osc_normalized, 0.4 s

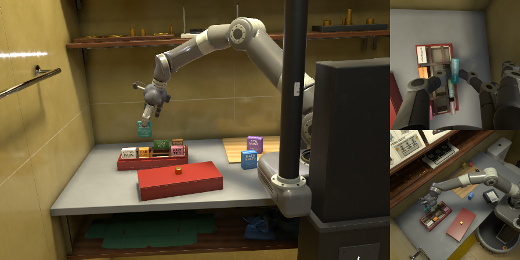R 633 534 180, 22 37 -90, 96 -25 13, 14, tips 0 -20 175, 30 111 168, 0 17 178, -30 100 174. Camera -865 492 606, 95 -11 -31, -13 -99 -4

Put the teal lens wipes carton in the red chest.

[0.001, 0.328, -0.214, 0.007, 0.133, 0.177, 1.00, 0.000, 0.000, 0.000, 0.000, 0.000, 0.000, 0.000, 0.000, 0.000, 0.000, 0.000, 0.000]
